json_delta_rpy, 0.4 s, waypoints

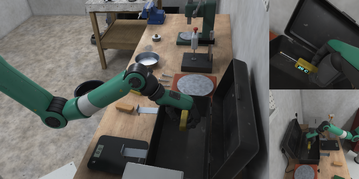R 670 -428 148, 10 -9 -99, 70 -70 14, 21, tips 22 36 153, 30 77 154, 6 77 154. Camera 263 -901 832, 33 70 -64, 86 -50 -10

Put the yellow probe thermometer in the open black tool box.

{"arm": {"position": {"x": 0.3, "y": -0.4, "z": -76.0}, "rotation": {"roll": 0.0, "pitch": -0.1, "yaw": 0.0}, "grip": 0.05, "thumb": {"thumb_x": 2.0, "thumb_y": 19.9, "thumb_z": -5.8}, "index": {"index_x": -0.6, "index_y": -12.0, "index_z": -3.9}, "middle": {"middle_x": 0.2, "middle_y": -5.7, "middle_z": -1.9}}}
